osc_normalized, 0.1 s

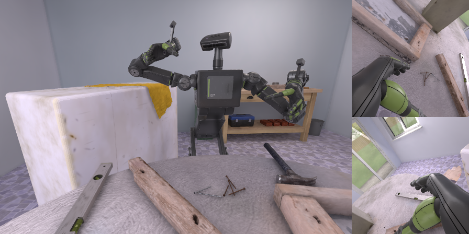R 399 -334 470, 88 26 -40, 27 -96 -2, 96, tips 15 -12 123, 21 106 124, 4 106 125, -13 107 122, -28 104 102. L 462 144 257, 13 -91 -40, -85 -31 42, 96, tips 15 12 123, 21 -106 124, 4 -106 125, -13 -107 122, -28 -104 102. Camera 1111 -287 395, -96 1 -27, 1 100 -2

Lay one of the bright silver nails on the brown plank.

[0.004, 0.000, 0.063, 0.000, 0.000, 0.000, -1.00, 0.000, 0.000, 0.000, 0.000, 0.000, 0.000, 0.000, 0.000, 0.000, 0.000, 0.000, 0.000, 0.000, 0.000, 0.000, 0.000, -0.002, 0.059, 0.000, 0.000, 0.000, -1.00, 0.000, 0.000, 0.000, 0.000, 0.000, 0.000, 0.000, 0.000, 0.000, 0.000, 0.000, 0.000, 0.000, 0.000, 0.000]
